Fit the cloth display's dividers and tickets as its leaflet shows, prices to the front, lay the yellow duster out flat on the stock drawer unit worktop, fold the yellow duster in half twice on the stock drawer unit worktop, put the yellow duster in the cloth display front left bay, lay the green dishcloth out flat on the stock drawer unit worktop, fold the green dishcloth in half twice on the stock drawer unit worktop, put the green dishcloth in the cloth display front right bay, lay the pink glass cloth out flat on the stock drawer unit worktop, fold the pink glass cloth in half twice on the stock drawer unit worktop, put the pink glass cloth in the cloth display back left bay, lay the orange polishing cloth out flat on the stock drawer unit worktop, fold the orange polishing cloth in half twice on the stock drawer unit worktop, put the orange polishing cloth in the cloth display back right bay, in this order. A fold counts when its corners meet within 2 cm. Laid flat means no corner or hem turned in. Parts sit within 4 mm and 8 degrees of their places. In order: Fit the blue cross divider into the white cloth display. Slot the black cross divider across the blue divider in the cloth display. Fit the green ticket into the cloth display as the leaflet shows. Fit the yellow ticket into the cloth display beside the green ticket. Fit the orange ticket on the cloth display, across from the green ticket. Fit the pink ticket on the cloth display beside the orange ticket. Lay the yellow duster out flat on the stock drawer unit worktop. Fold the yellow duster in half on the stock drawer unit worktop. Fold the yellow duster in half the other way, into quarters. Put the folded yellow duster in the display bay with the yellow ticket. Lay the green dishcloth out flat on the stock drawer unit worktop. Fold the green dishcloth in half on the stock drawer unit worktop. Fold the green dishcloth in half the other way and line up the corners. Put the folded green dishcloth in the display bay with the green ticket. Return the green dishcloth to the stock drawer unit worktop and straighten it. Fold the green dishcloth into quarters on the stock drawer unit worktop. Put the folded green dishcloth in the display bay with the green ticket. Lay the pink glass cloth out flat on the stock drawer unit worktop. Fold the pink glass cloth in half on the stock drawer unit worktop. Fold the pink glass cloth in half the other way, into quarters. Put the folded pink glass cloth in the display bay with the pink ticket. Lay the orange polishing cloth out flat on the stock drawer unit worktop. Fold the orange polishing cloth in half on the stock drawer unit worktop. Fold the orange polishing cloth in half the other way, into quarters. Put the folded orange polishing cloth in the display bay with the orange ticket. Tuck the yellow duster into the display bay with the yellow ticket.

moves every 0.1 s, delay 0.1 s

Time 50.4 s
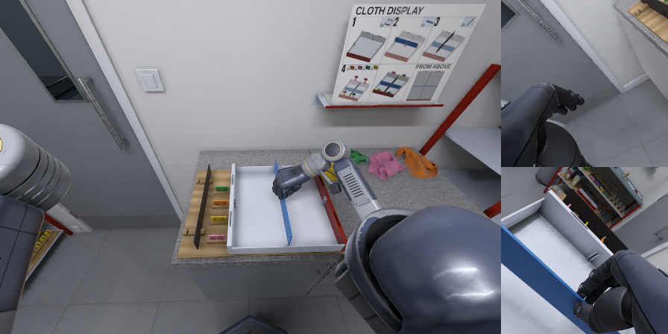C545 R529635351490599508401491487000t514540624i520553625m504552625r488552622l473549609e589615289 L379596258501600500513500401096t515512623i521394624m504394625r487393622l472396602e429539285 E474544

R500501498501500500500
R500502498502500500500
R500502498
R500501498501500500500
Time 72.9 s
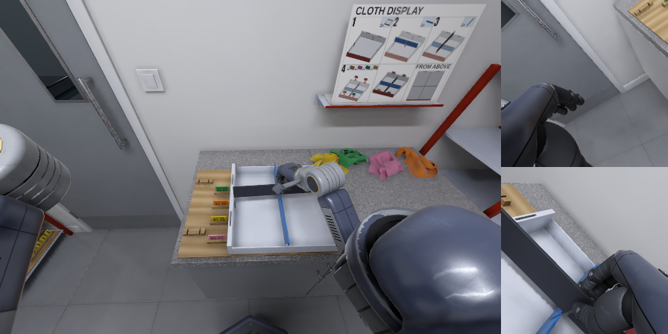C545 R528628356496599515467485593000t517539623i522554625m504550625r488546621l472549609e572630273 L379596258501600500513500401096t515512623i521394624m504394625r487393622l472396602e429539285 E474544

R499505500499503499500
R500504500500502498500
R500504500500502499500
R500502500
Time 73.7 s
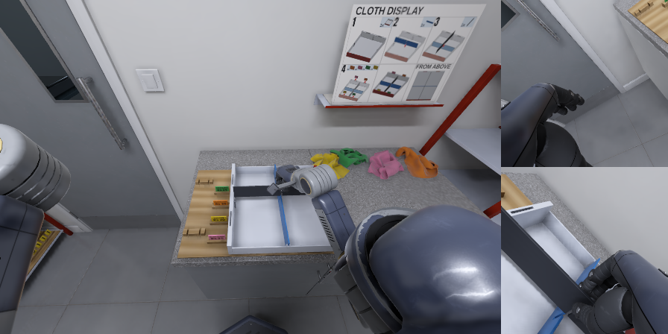C545 R528631357499599514471486595000t516539623i521553625m504550625r488546621l472549609e571631273 L379596258501600500513500401096t515512623i521394624m504394625r487393622l472396602e429539285 E474544

R500500500
R500501500
R500503499
R500504499
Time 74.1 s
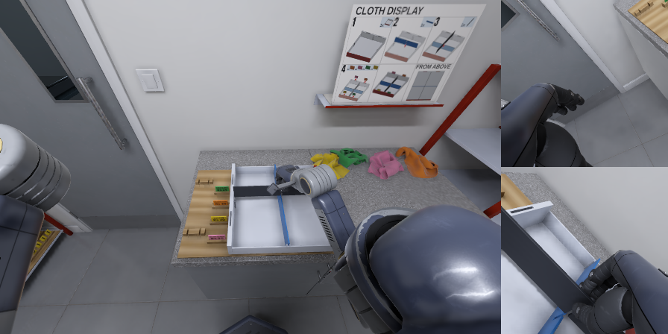C545 R528632357499599514471486595000t516539623i521553625m504550625r488546621l472549609e570631272 L379596258501600500513500401096t515512623i521394624m504394625r487393622l472396602e429539285 E474544

R500504499
R500499499
R500499499
hold
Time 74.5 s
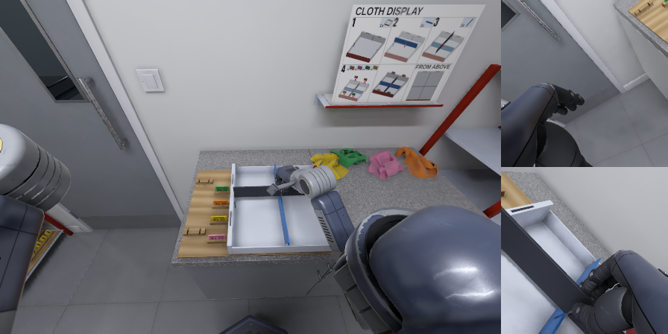C545 R528632357499599514471486595000t516539623i521553625m504550625r488546621l472549609e570631273 L379596258501600500513500401096t515512623i521394624m504394625r487393622l472396602e429539285 E474544

hold
hold
hold
R500498498
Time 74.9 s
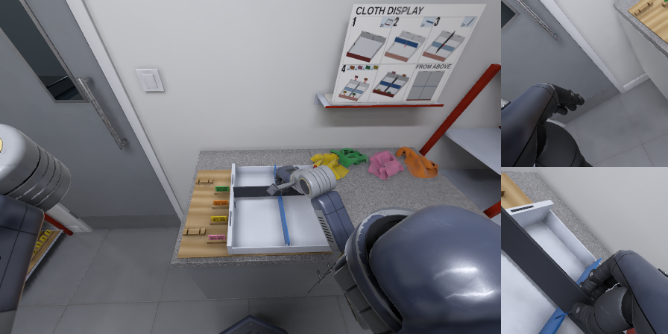C545 R528632357499599514471486595000t516539623i521553625m504550625r488546621l472549609e570631272 L379596258501600500513500401096t515512623i521394624m504394625r487393622l472396602e429539285 E474544

hold
R500498497
R500499495
hold
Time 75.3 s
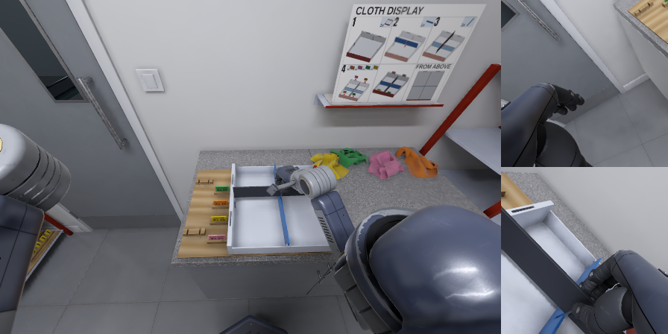C545 R528632356499599514471486595000t516539623i521553625m504550625r488546621l472549609e570631272 L379596258501600500513500401096t515512623i521394624m504394625r487393622l472396602e429539285 E474544

R500500498
hold
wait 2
Rt498530485i498477488m501493497
R500499500500499500500
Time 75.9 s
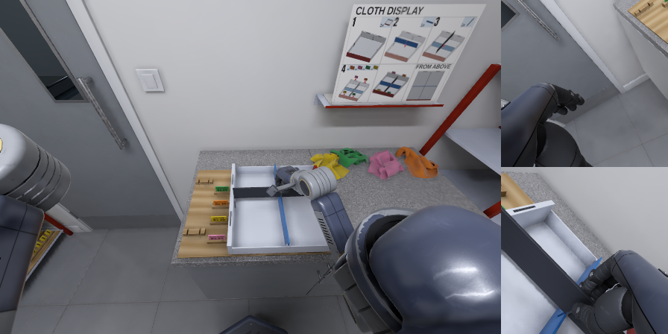C545 R528632356499599514471486595000t516539623i521553625m504550625r488546621l472549609e569631271 L379596258501600500513500401096t515512623i521394624m504394625r487393622l472396602e429539285 E474544

R500500500
R500502499
R500503499
R500503499
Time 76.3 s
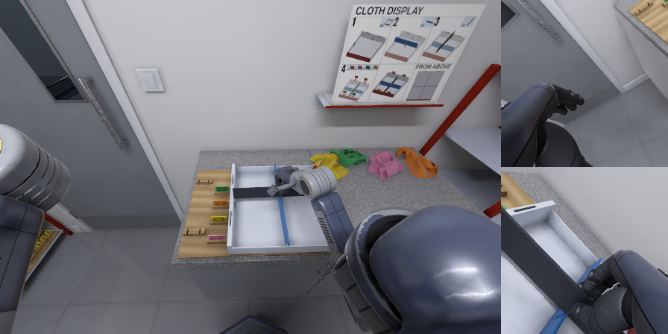C545 R528633356499599514471487595000t516539623i521553625m505550625r487546621l472549609e569631271 L379596258501600500513500401096t515512623i521394624m504394625r487393622l472396602e429539285 E474544

R500504498
R500504498
R500504499
R499503499
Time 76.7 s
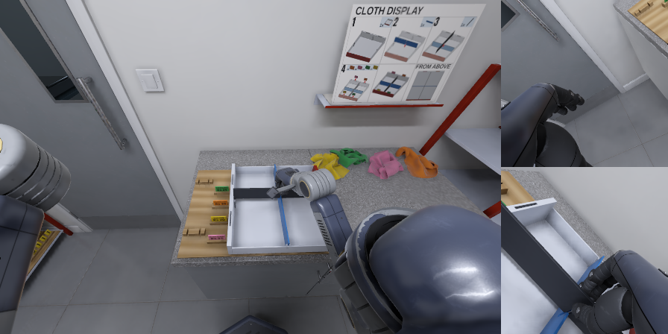C545 R528635356499599514471486595000t516539623i521553625m505550625r487546622l472549609e567632269 L379596258501600500513500401096t515512623i521394624m504394625r487393622l472396602e429539285 E474544

R499502499
R500499499
hold
hold
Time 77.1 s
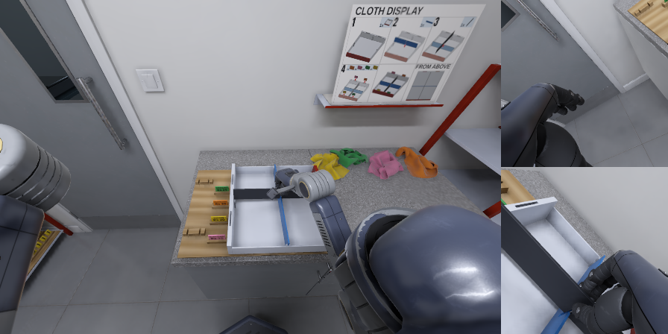C545 R528635357499599514471486595000t516539623i521553625m505550625r487546622l472549609e567632269 L379596258501600500513500401096t515512623i521394624m504394625r487393622l472396602e429539285 E474544

hold
hold
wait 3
R501500499
R501500498500500499500
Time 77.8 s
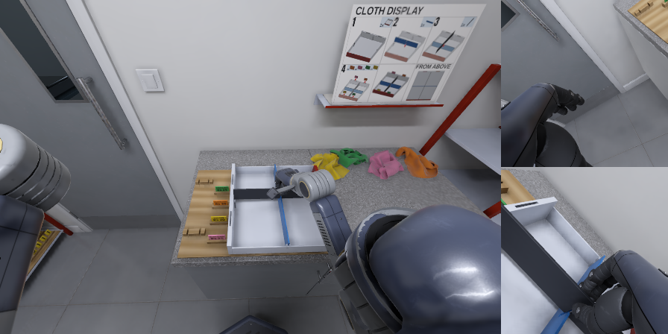C545 R528635356499599514471486595000t516539623i521553625m505550625r487546622l472549609e567632269 L379596258501600500513500401096t515512623i521394624m504394625r487393622l472396602e429539285 E474544

R500499498500500497500
R499499499501500497500
R500500499501500497500
R500500499
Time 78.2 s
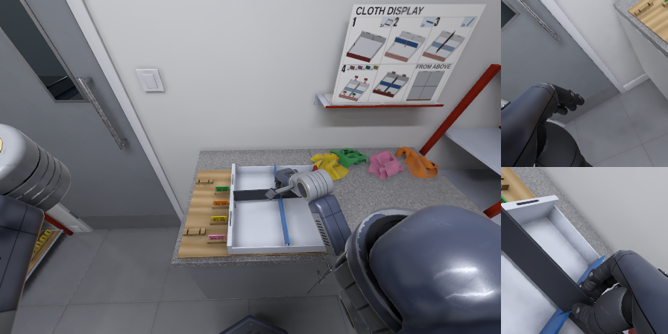C545 R528635356502599514470487595000t516539623i521553625m505550625r487546622l472549609e567632269 L379596258501600500513500401096t515512623i521394624m504394625r487393622l472396602e429539285 E474544

hold
hold
R501499499500501500500
hold
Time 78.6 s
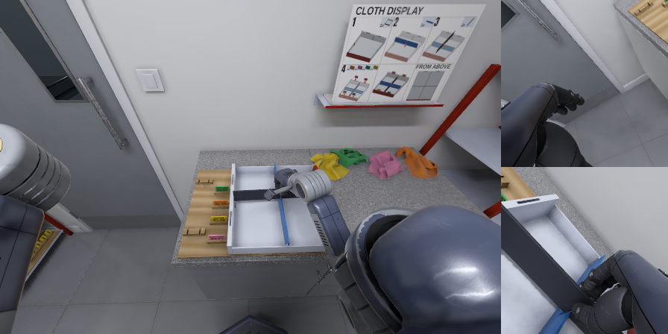C545 R528635356503599514470487595000t516539623i521553625m505550626r487547622l472549609e567632270 L379596258501600500513500401096t515512623i521394624m504394625r487393622l472396602e429539285 E474544

R500499499500501499500
R500500499500502499500
hold
hold
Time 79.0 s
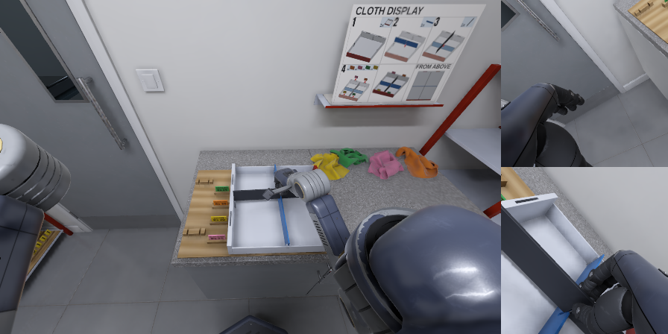C545 R528635357504599514472488595000t516539623i521553625m505550626r487547622l472549609e567632270 L379596258501600500513500401096t515512623i521394624m504394625r487393622l472396602e429539285 E474544

hold
Rt498530485i498478489m500493496r501494497
hold
R501499499500501500500
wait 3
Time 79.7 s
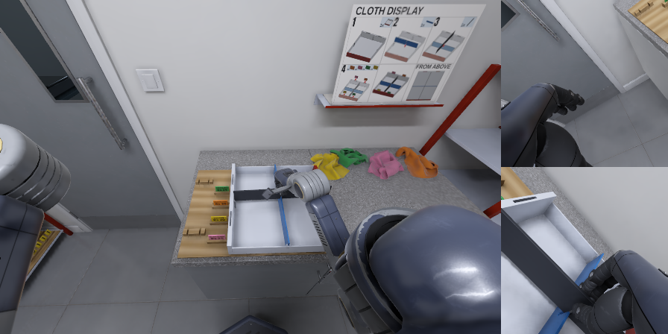C545 R528635356504599514473488596000t515539623i521553625m504550625r487546622l472549609e567632270 L379596258501600500513500401096t515512623i521394624m504394625r487393622l472396602e429539285 E474544

R500499499500501499500
hold
R500500499
hold
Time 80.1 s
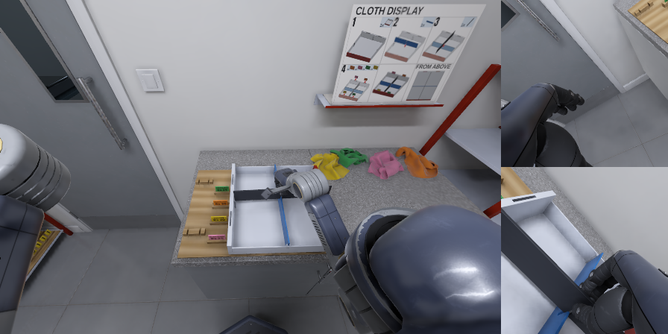C545 R528635357505599514474488596000t515539623i521553625m504550625r487546622l472549609e567632271 L379596258501600500513500401096t515512623i521394624m504394625r487393622l472396602e429539285 E474544

hold
hold
hold
R500501498500501501500
R500502498
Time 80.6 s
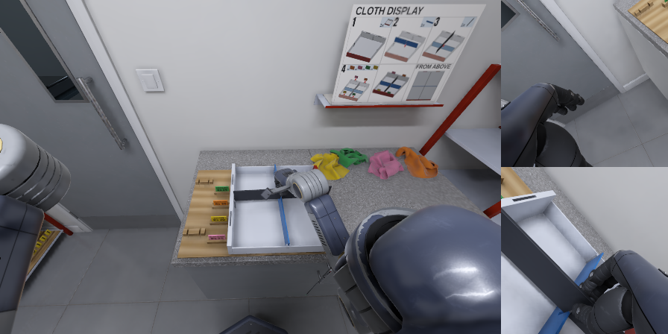C545 R528636356504599514474488596000t515539623i521553625m504550625r487546622l472549609e566633270 L379596258501600500513500401096t515512623i521394624m504394625r487393622l472396602e429539285 E474544

R500502499501500501500
R501502499500500501500
R501502499500500501500
R501502499500500501500
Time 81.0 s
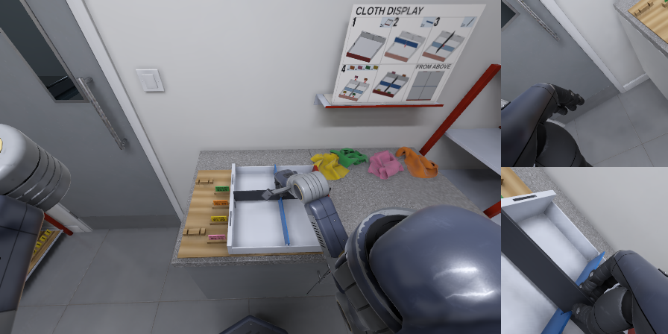C545 R528637356503599514474488596000t515539623i521553625m504550625r487546622l472549609e565633269 L379596258501600500513500401096t515512623i521394624m504394625r487393622l472396602e429539285 E474544

hold
R501501499500500501500
hold
hold
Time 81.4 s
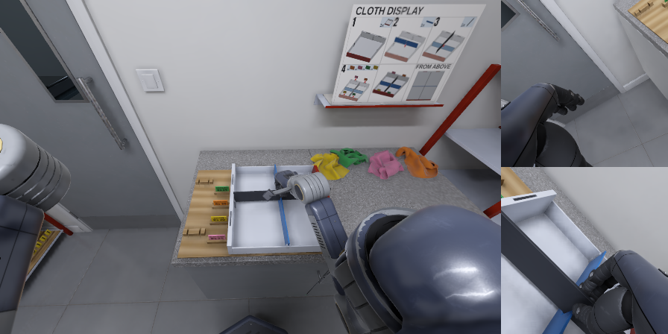C545 R528638356501599513474487596000t515539623i521553625m504550625r487546622l472549609e564633268 L379596258501600500513500401096t515512623i521394624m504394625r487393622l472396602e429539285 E474544

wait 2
R501499498500501500500
hold
R500499499501501501500
hold
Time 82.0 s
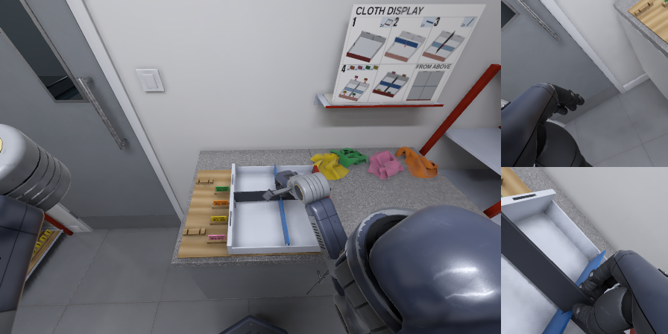C545 R528638356501599514475487596000t515539623i520553625m504550625r486546622l472549609e563634267 L379596258501600500513500401096t515512623i521394624m504394625r487393622l472396602e429539285 E474544

hold
R500500498
R501500498500501501500
Rt498530485r503494496
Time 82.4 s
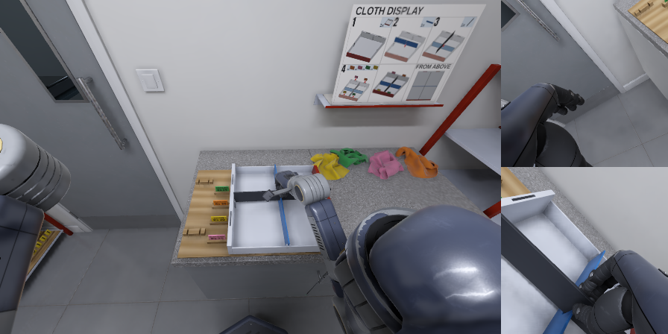C545 R528638356501599514476487596000t515539623i520553625m504550625r486546622l472549609e562634266 L379596258501600500513500401096t515512623i521394624m504394625r487393622l472396602e429539285 E474544

hold
hold
R500499499
Rr500495497
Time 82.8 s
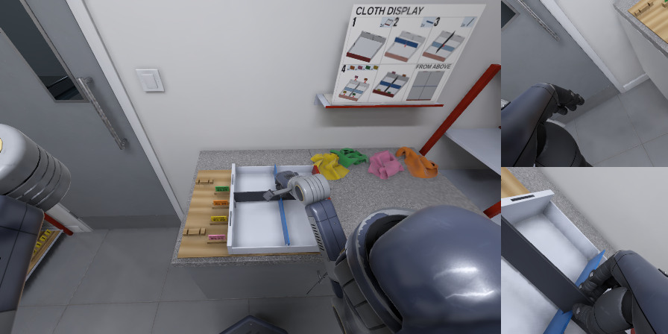C545 R528638356501599514476487596000t515539623i520553625m504550625r488547621l472549609e562634266 L379596258501600500513500401096t515512623i521394624m504394625r487393622l472396602e429539285 E474544

hold
R500499499500499500500
hold
hold
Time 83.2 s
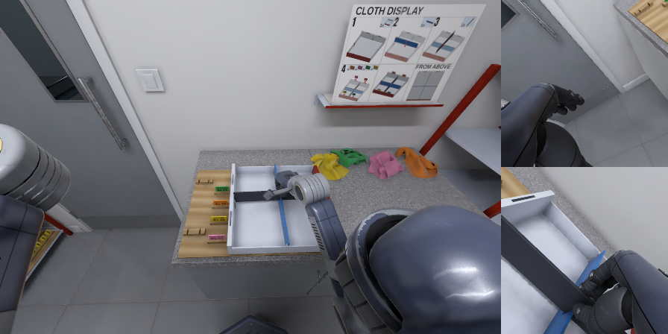C545 R528637356501599514475487596000t515539623i520553625m504550625r487547621l472549609e563634267 L379596258501600500513500401096t515512623i521394624m504394625r487393622l472396602e429539285 E474544

R500499499500500501500
hold
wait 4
R500499499
hold
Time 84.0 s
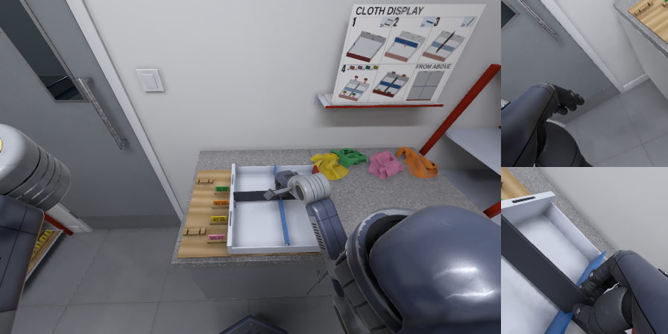C545 R528637356500599514475487596000t515539623i520553625m504550625r487547621l472549609e563634267 L379596258501600500513500401096t515512623i521394624m504394625r487393622l472396602e429539285 E474544

hold
R500500498500501500500
hold
hold
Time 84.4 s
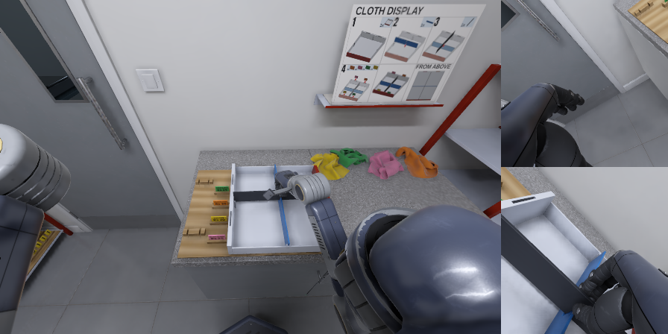C545 R527637356500599514476487596000t515539623i520553625m504550625r487547621l472549609e562634267 L379596258501600500513500401096t515512623i521394624m504394625r487393622l472396602e429539285 E474544

hold
hold
hold
R500499498
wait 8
R500500498
hold
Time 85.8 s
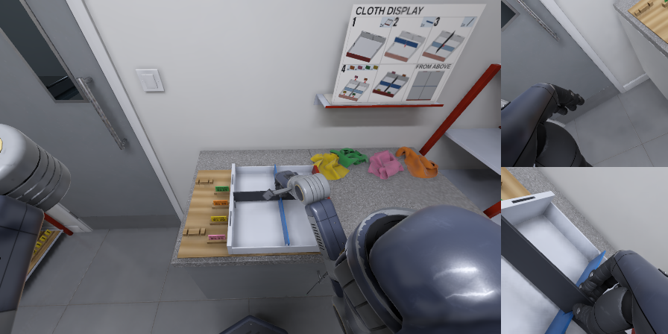C545 R527637356500599514476487596000t515539623i520553625m504550625r487547621l472549609e562634266 L379596258501600500513500401096t515512623i521394624m504394625r487393622l472396602e429539285 E474544

hold
hold
R499500499
R499500499499500500500
R500500500
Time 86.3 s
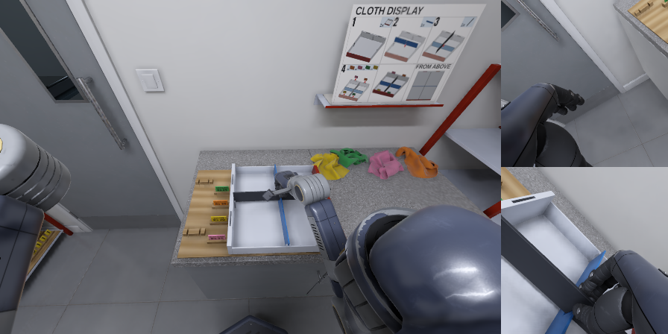C545 R527637356500599514476487596000t515539623i520553625m504550625r487547621l472549609e562634266 L379596258501600500513500401096t515512623i521394624m504394625r487393622l472396602e429539285 E474544

R500500500499500501500
hold
R500499499499500500500t500530485r502496498
hold
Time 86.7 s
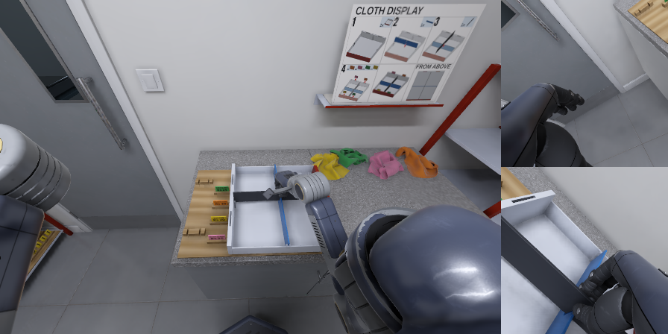C545 R527638356499599511476489596000t515539623i520553625m504550625r487547621l472549609e564633268 L379596258501600500513500401096t515512623i521394624m504394625r487393622l472396602e429539285 E474544

R499499499500499500500
R499499499
hold
hold
hold
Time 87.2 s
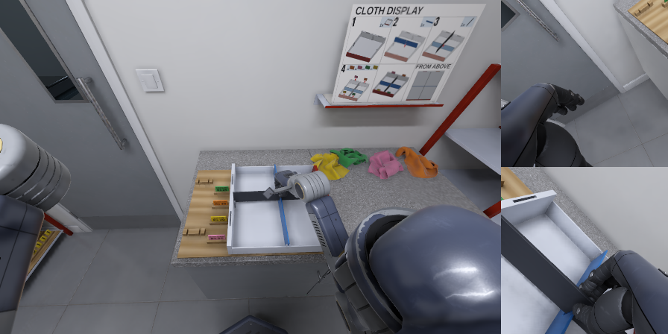C545 R527638356499599511475489596000t515539623i520553625m504550625r488548621l472549609e565633269 L379596258501600500513500401096t515512623i521394624m504394625r487393622l472396602e429539285 E474544

hold
Rr500497498
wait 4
R500500499
hold
R500500499500500501500
hold
R500500499500500501500
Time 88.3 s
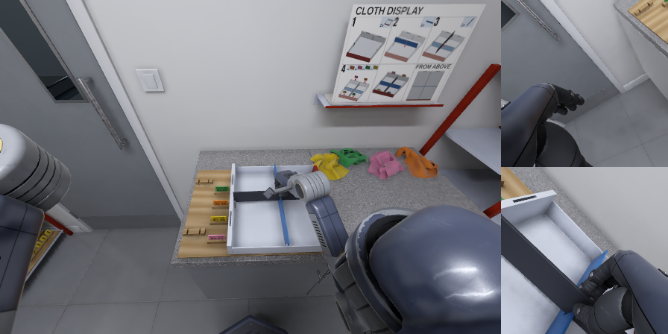C545 R527638356499599511475489596000t515539623i520553625m504550625r488548621l472549609e564633268 L379596258501600500513500401096t515512623i521394624m504394625r487393622l472396602e429539285 E474544

hold
R500500499
hold
R500500499500500501500
Rt501530485m501492495r501498499
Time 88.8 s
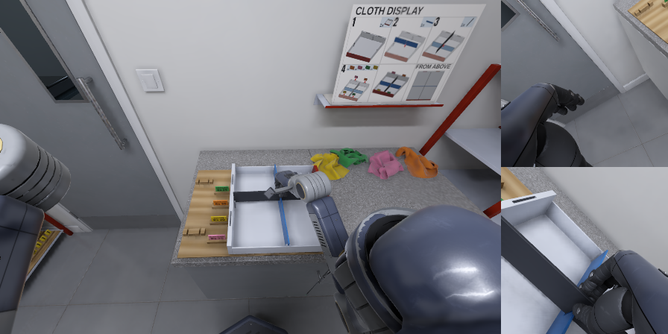C545 R527638357498599511476489596000t515539623i520553625m504550625r488548621l472549609e564633268 L379596258501600500513500401096t515512623i521394624m504394625r487393622l472396602e429539285 E474544

hold
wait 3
R500500499
hold
R501501498
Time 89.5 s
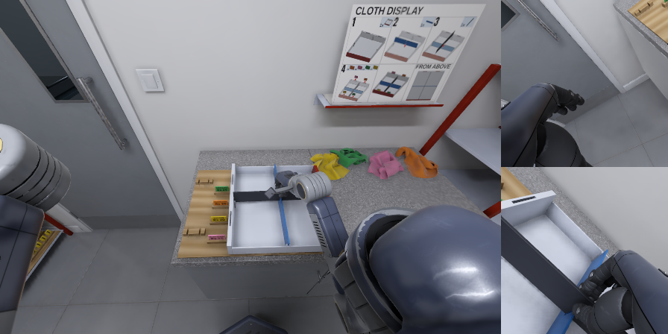C545 R527638357497599511476489596000t515539623i520553625m505550625r488548621l472549609e564634268 L379596258501600500513500401096t515512623i521394624m504394625r487393622l472396602e429539285 E474544

Re493502496
hold
hold
hold
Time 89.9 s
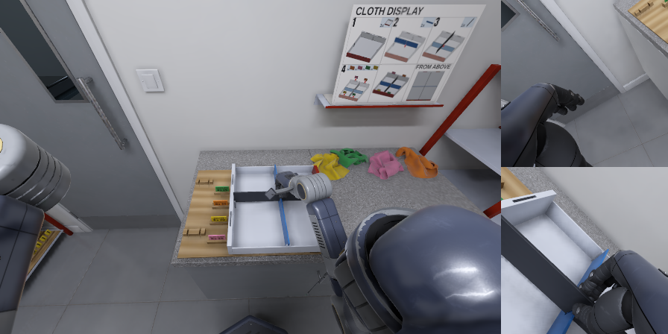C545 R528639356497599511476489596000t515539623i521553625m505550625r488548621l472549609e562634266 L379596258501600500513500401096t515512623i521394624m504394625r487393622l472396602e429539285 E474544

Rt500516494i500489495m500495498r500499500
Rt499500500i500499500m500499500r500499500
Rt500499500i500501500m500502500r500502500l500502500
R500500499t499498500i499503500m500503500r500504500l500503500
Rt500497499i499504499m500504499r500505500l500505500
hold
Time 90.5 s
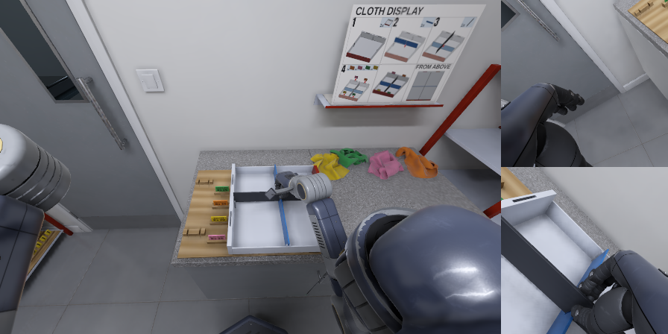C545 R528639356497599511476489596003t516536624i521555626m505552625r488550621l472551609e562634266 L379596258501600500513500401096t515512623i521394624m504394625r487393622l472396602e429539285 E474544

Rt500498500i500503500m500505500r500505500l500505500
Rt499500501r500507500l499507500
R501499499t499497501i501505501m499508501r500509500l500509500
Rm499506500r500508500l500508500e497501501
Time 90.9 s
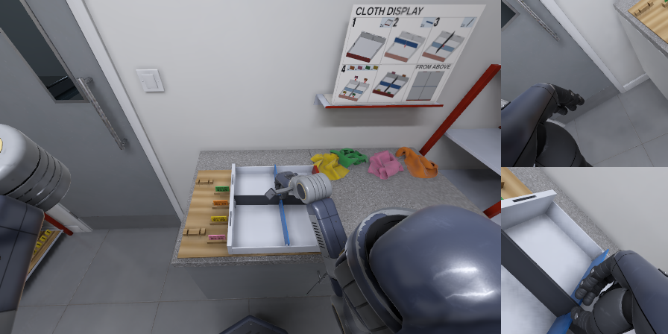C545 R528639356497599511476489596010t515534624i520559625m505558625r488558621l472559609e562634267 L379596258501600500513500401096t515512623i521394624m504394625r487393622l472396602e429539285 E474544

R500498499t500497500
Re494502500
hold
hold
